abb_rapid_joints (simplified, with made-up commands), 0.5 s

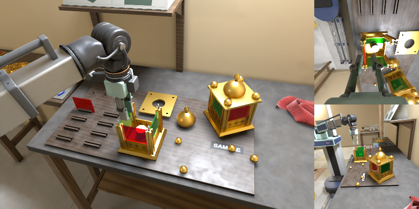R joints -60 97 92 94 0 -96 -120, 372 555 200, 0 0 -100, 0 100 0, 24. Torso joints 662. Camera 628 131 659, -26 70 -67, 95 30 -6
MoveAbsJ [-60.0,96.7,92.1,93.7,-0.1,-96.5,-120.1], v10, fine, tool0;
g_MoveTo 24.0;
Set_torso [662.1];

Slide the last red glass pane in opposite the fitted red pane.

MoveAbsJ [-73.3,93.4,94.4,95.9,-0.1,-93.4,-106.8], v300, fine, tool0;
